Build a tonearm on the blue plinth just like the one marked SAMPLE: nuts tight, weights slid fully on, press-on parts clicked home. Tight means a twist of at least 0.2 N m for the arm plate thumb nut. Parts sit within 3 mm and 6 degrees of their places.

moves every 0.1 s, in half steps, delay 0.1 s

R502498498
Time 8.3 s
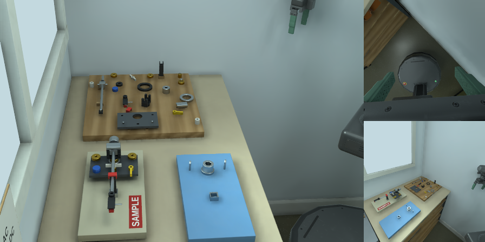C534 R618668666500600500558500581110e671572599

R498490490500498500500
R492478479500496500500
R485460460500492502500
R480440439502486502500
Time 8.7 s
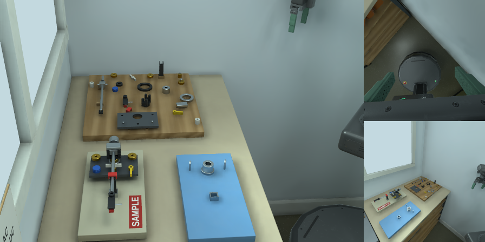C534 R617665663500600500556500583110e672572598

R475426425502484502500
R473420421500484502500
R470418420500484502500
R470416420500482502500
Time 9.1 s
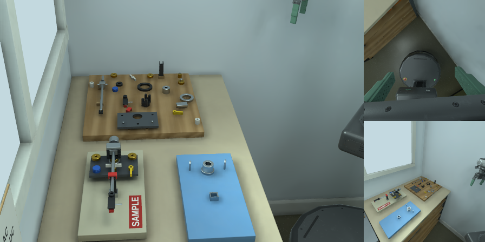C534 R611649647498600501546500589110e680570589

R470416420498482502500
R468418420498482502500
R471422422500484502500
R471426426500484502500
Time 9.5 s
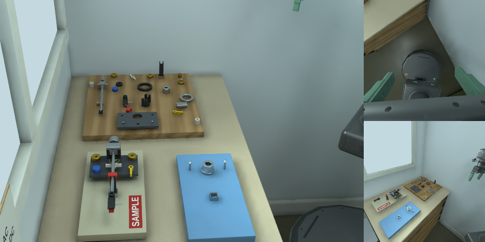C534 R604631630496600502534500594110e687570585

R478440441498488502500
R485458460498492502500
R492478479498494500500
R497492492
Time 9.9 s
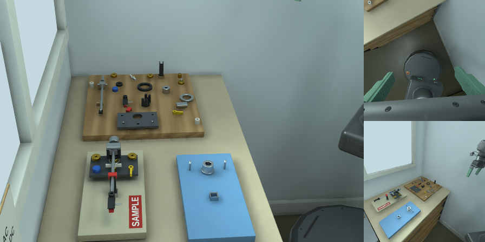C534 R600620618495600502526500597110e689570584

hold
hold
hold
B503500502
B512500508
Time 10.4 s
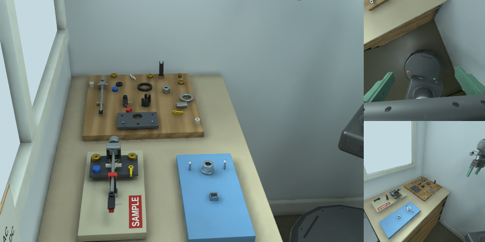C534 R600619618495600501525500597110e688570584

B523501516
B535502524
B545503531
B553503536
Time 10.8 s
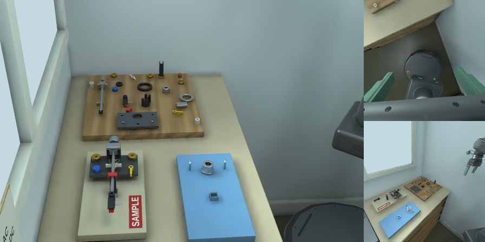C534 R591619618495600501521500598110e680570589

R498500500 B558503540
B563504543
B565505545
B565505545
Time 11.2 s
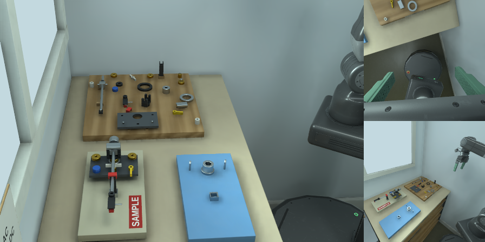C534 R565619618495600500509500600110e658570599

B562504544
B558504541
B552503536
B543502530
